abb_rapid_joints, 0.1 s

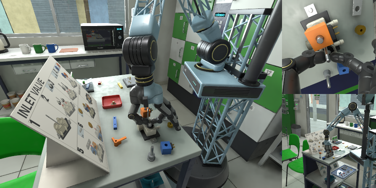R joints -11 35 44 116 -24 46 -110, 417 420 57, -16 0 -99, -99 2 16, 4, tips 0 -16 158, 30 100 173, 0 12 160, -30 101 173. Torso joints 492. Camera 445 834 427, 2 -86 -50, -100 -4 2
MoveAbsJ [-11.4,35.3,44.3,115.7,-23.8,46.0,-110.0], vmax, fine, tool0;
g_MoveTo 4.5;
Set_thumb [0.0,-15.6,157.9];
Set_index [30.3,100.2,173.4];
Set_middle [0.0,12.2,160.0];
Set_ring [-30.3,100.6,173.2];
Set_torso [491.7];

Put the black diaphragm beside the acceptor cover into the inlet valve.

MoveAbsJ [-11.4,35.5,44.1,115.7,-24.0,45.8,-109.9], vmax, fine, tool0;
g_MoveTo 0.0;
Set_thumb [0.0,-12.7,156.6];
Set_index [30.3,100.0,173.4];
Set_middle [0.0,8.1,157.6];
Set_ring [-30.3,100.3,173.3];
